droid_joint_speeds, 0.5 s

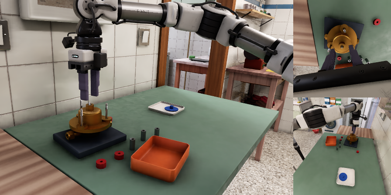R joints 20 110 -94 79 -69 90 45, 785 206 1004, -1 0 -100, 22 -97 0, 37. Torso joints 610. Base. Camera 322 626 1183, 53 -80 -29, -83 -56 5

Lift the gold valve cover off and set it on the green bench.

[0.01, -0.06, -0.05, 0.07, -0.05, -0.08, 0.03, 0.66, 0.000, 0.000, 0.000, 0.000]
